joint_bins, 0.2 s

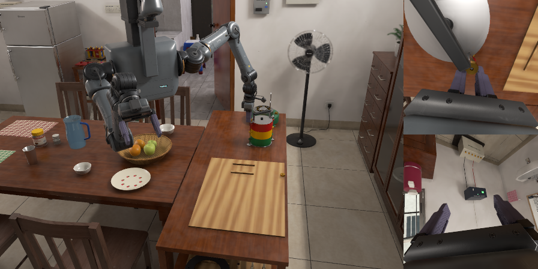R joints 49 -3 2 103 -16 -101 13, 673 -225 621, 78 0 -62, 0 100 0, 94. L joints 52 123 -125 103 -20 8 -65, -39 652 187, 0 0 -100, 74 -68 0, 23. Torso joints 563. Base. Camera 1670 -490 1144, -80 38 -46, 44 90 -3

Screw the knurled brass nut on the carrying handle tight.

128 128 128 128 128 128 128 255 128 128 128 128 128 128 128 103 128 128 128 128
